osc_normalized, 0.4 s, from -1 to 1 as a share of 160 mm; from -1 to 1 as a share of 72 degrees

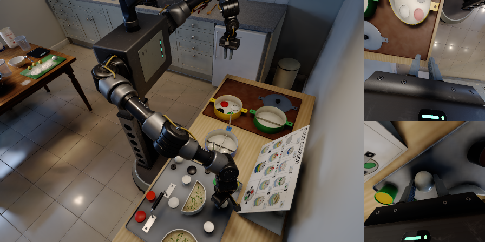R 626 -371 27, 0 -1 -100, -41 -91 0, 45. L 403 395 293, 0 0 -100, -99 15 0, 22. Base. Camera 669 -748 1013, -33 58 -75, 91 42 -7

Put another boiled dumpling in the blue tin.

[-0.001, 0.005, 0.035, 0.000, 0.000, 0.000, 0.26, 0.000, 0.000, 0.000, 0.000, 0.000, 0.000, 0.61, 0.000, 0.000, 0.000]
